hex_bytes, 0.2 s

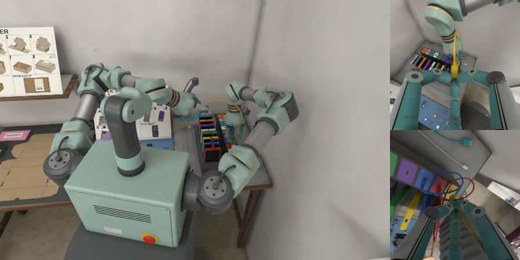R 194 806 858, 7 97 -24, 14 -24 -96, 0, tips 0 -5 149, 6 4 149, -8 5 149. L 37 586 783, 67 63 39, 71 -39 -59, 9, tips 0 14 133, 13 -8 134, -8 -5 130. Base. Camera 1002, 1 66 75, 100 -2 0

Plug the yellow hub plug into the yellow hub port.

7FC7FF7FC8428B25DFF84800800800800800800800800800800800800800800800FFF800800800800800800800800800800800800
